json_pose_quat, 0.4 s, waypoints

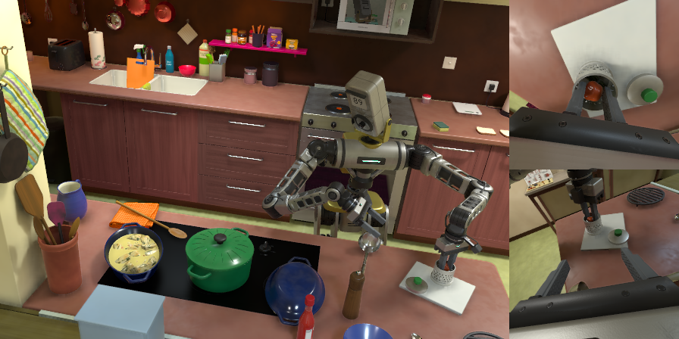R 425 -18 151, 38 80 -47, 91 -42 0, 90. L 533 210 70, 0 0 -100, 38 -92 0, 29. Base. Camera 1884 -538 1131, -89 3 -46, 0 100 6
{"right": {"position": [0.425, -0.018, 0.151], "rotation": [0.274, -0.724, -0.461, -0.435], "gripper": 0.090}, "left": {"position": [0.533, 0.210, 0.070], "rotation": [0.000, -0.981, -0.194, -0.001], "gripper": 0.029}, "base": [0.000, 0.000, 0.000]}

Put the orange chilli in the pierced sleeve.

{"left": {"position": [0.534, 0.210, 0.061], "rotation": [0.000, -0.981, -0.194, -0.002]}}
